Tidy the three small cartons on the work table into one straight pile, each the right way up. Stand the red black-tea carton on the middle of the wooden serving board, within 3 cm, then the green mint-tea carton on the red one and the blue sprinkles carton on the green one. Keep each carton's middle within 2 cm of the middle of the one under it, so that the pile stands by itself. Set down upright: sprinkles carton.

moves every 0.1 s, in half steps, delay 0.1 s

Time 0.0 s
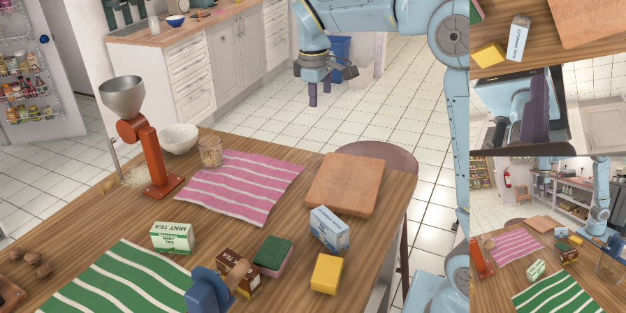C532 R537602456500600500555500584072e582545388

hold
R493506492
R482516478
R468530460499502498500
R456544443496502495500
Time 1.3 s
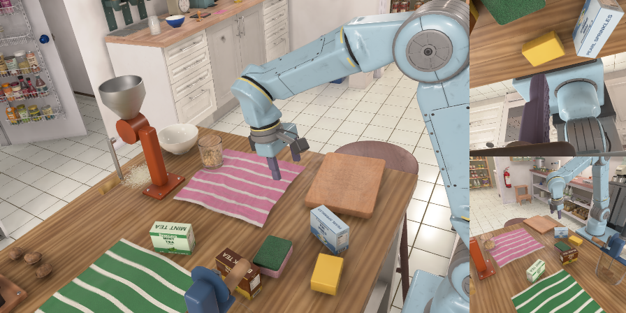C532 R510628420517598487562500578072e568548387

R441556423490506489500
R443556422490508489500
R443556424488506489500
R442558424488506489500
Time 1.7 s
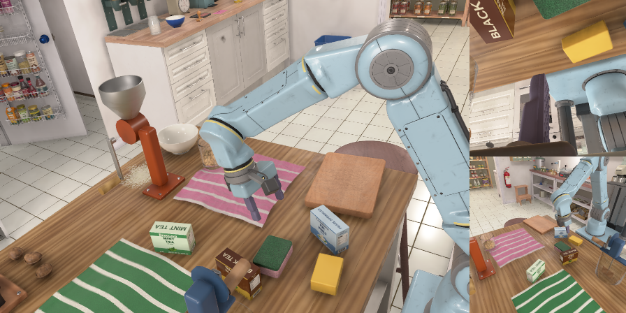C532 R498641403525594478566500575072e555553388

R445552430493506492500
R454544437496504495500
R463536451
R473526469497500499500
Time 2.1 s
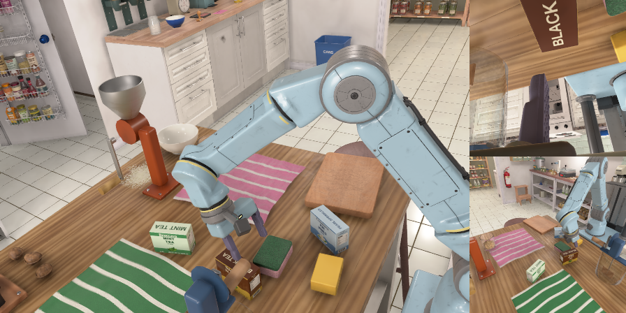C532 R487652388529592473569499573072e541561388

R486512482
hold
hold
R501500502
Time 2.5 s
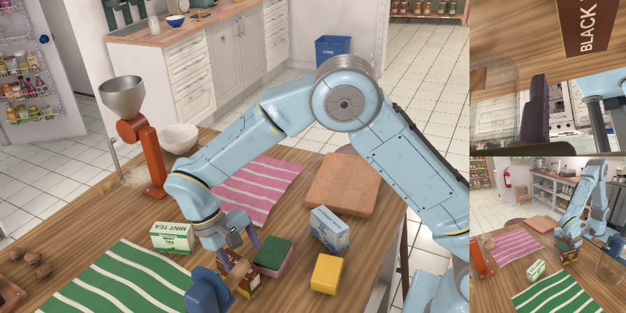C532 R484654385530591472569500573072e537564387

hold
R496510508
R490524520
R483538531
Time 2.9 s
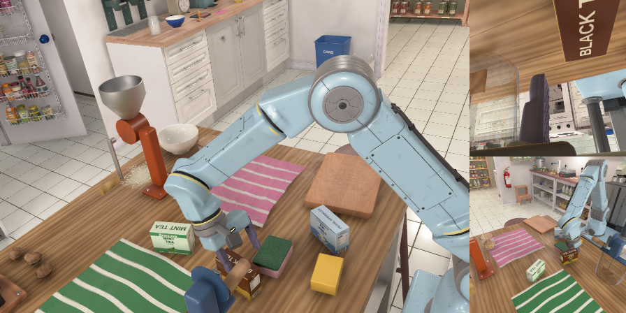C532 R483656386530591472569500573072e536564387

R480550536500498500483
R483548531
R488538521500500500467
R496522512
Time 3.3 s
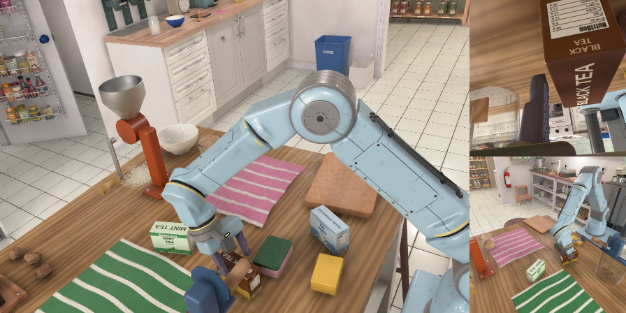C532 R480666393530591472568500573053e530571392

R501510508
R504504505
hold
R501502502501500502497
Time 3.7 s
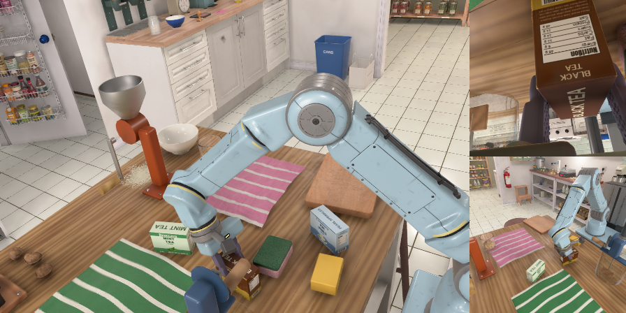C532 R480667394530591472568500573039e529573393

hold
hold
R500490500
R503472501
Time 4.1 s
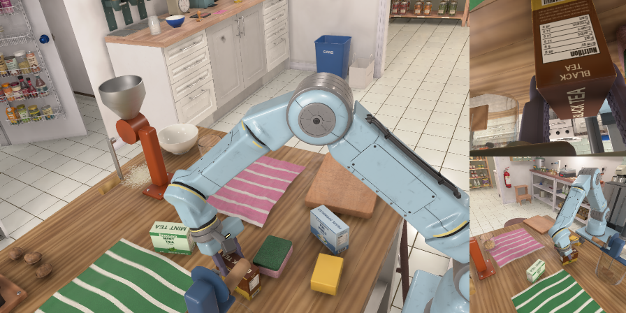C532 R480667394530591472568500573039e529573393

R506446504
R512424511
R528420527
R545430546
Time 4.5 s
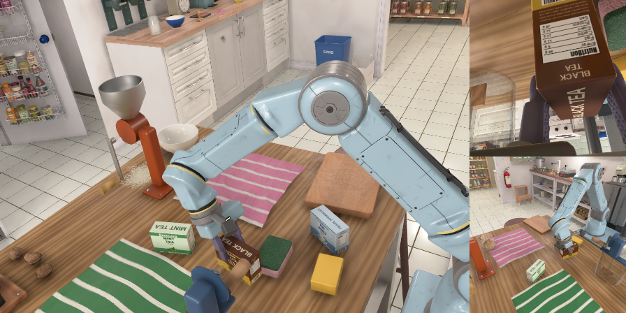C532 R482654396529592473568500573039e534568392

R558450561499500498500
R567472569
R573488575
R576496576
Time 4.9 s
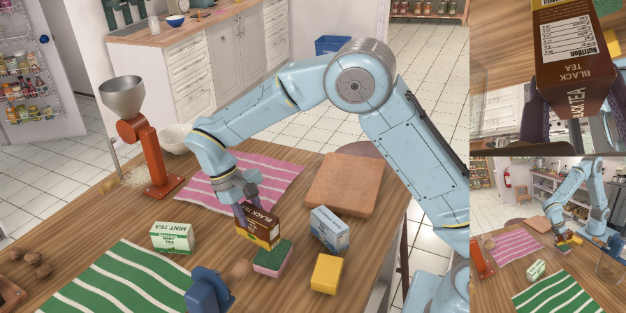C532 R495645410530591472568500573039e545561394

R576500576
R573500575
R574500577
R574500577
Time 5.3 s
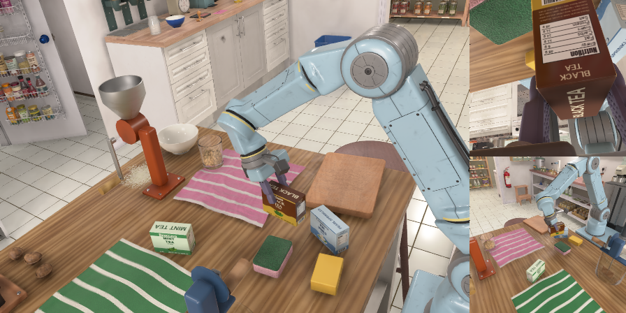C532 R511645426529591472568500573039e553558399

R574500577
R573500575
R574500577
R573498575
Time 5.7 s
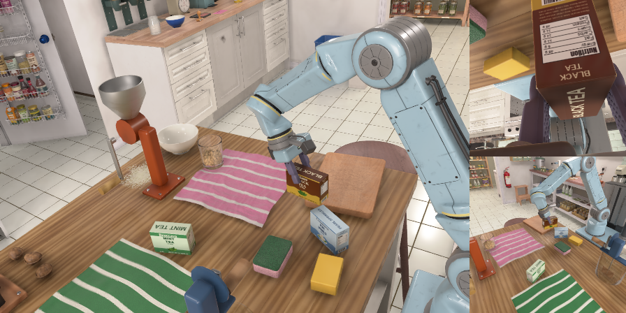C532 R527645443530591472568500573039e560557405

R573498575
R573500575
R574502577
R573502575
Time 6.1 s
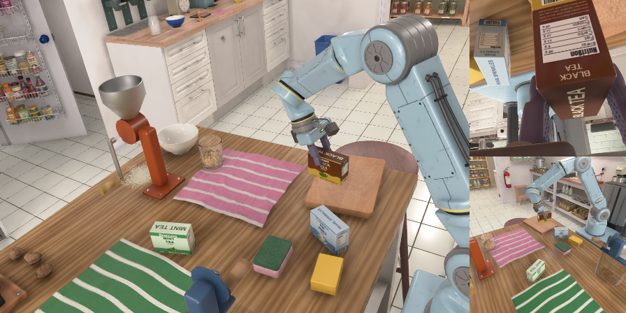C532 R541645458529591472568500573039e565558412

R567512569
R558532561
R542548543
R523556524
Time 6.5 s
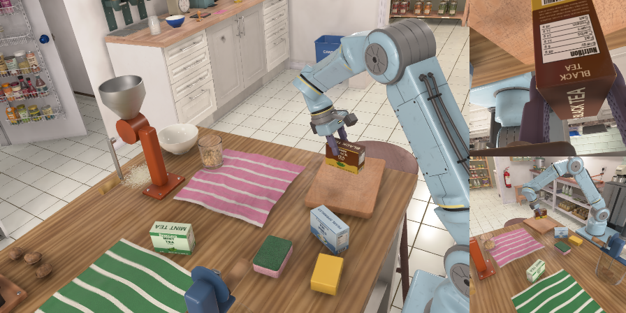C532 R556649473529591472568500573039e569562421

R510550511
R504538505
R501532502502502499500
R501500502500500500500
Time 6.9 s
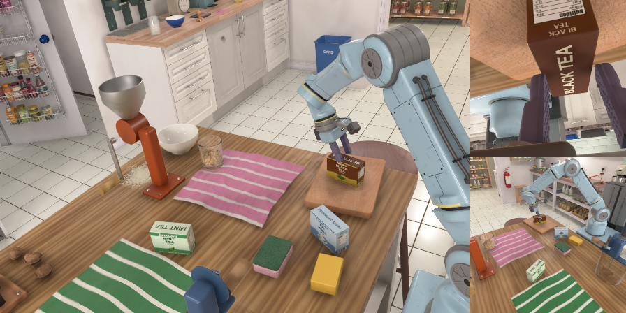C532 R559656476529592472568500573037e568566426

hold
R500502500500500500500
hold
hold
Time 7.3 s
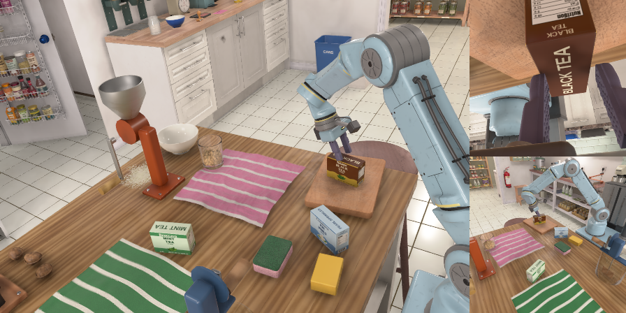C532 R559656477529591472568501573037e568566426

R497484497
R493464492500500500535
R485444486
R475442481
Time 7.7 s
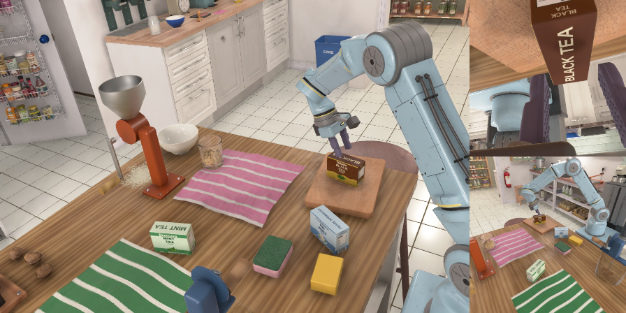C532 R558651476529591472568501573043e569564424

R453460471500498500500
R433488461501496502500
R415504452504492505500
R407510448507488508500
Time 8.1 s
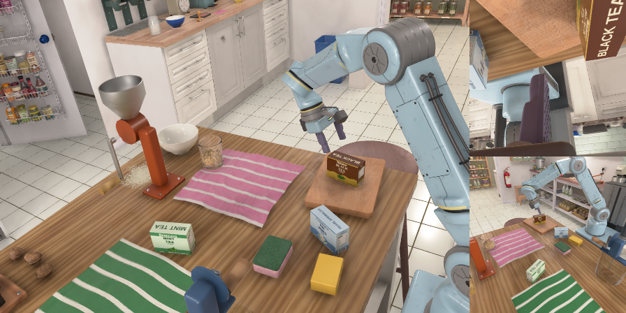C532 R546644469529592473567501575072e567561418

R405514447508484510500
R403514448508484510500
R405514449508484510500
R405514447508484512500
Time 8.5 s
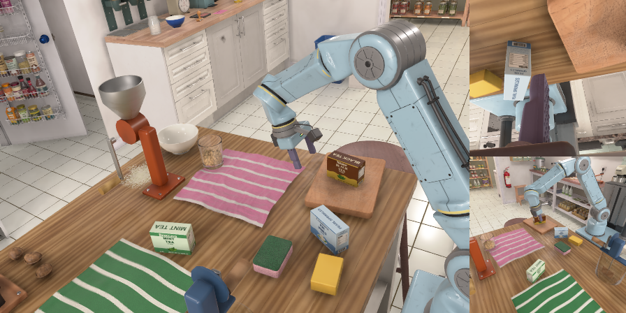C532 R528646459526595481559500581072e560560412

R403514448508482512500
R405512449506482513500
R405512449506484513500
R405514447506484513500
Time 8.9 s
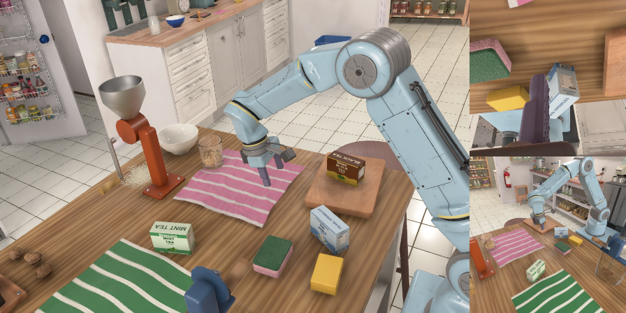C532 R504650446518598490546500589072e553561407

R404514445506482513500
R403514448506482513500
R405512449504484513500
R405512447504484513500
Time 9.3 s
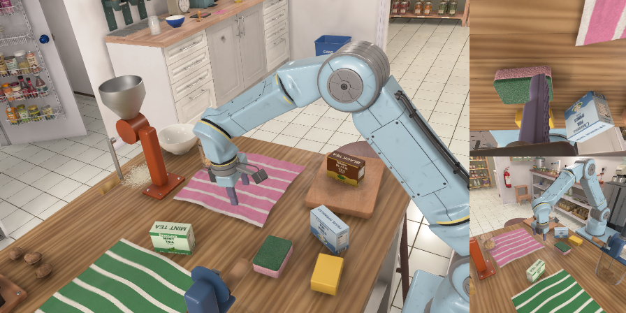C532 R483653434510599497534500594072e544564403

R405512447504486511500
R407512448503488510500
R415512454501490508500
R430510460500494506500
